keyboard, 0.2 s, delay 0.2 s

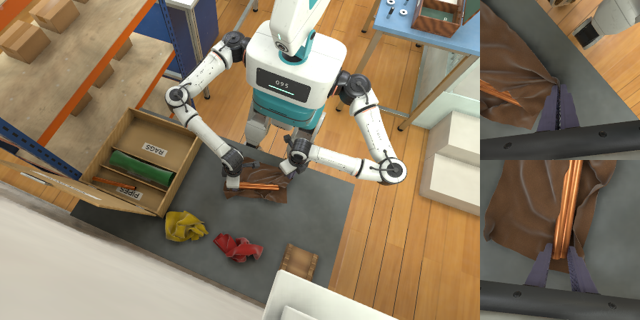R -43 1154 399, 0 100 0, -6 0 -100, 30. L 197 1155 440, 0 100 0, 84 0 54, 3. Base. Camera 1983, -2 91 41, 100 2 0

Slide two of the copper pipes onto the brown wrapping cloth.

R> a4 w1 x6
